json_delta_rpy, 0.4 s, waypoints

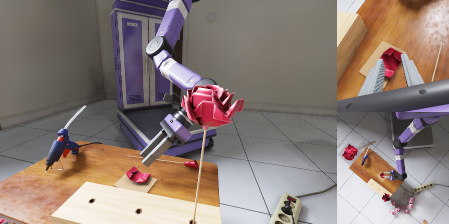R 677 -388 310, -16 -70 -70, -97 22 0, 32. Camera 1060 -539 571, -83 48 -28, 50 87 2

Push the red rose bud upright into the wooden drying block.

{"arm": {"position": {"x": -44.6, "y": 41.2, "z": -6.8}, "rotation": {"roll": -1.6, "pitch": 0.6, "yaw": -27.2}}}
